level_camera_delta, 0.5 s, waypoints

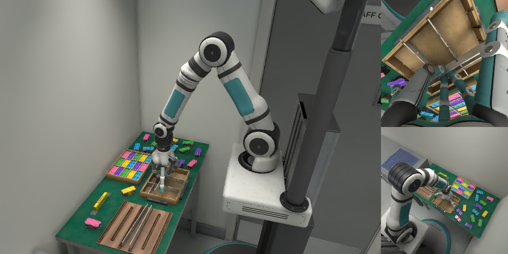R -87 865 1021, -2 100 -1, -96 -1 28, 3, tips 0 -8 146, 109 -36 132, 7 8 147, -7 8 147, -109 -35 133. Base. Camera 917, 2 51 86, 100 -4 0

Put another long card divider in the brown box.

R500519500500500500497t500501500i500500500m497498498r503498498l499500499 B500501500
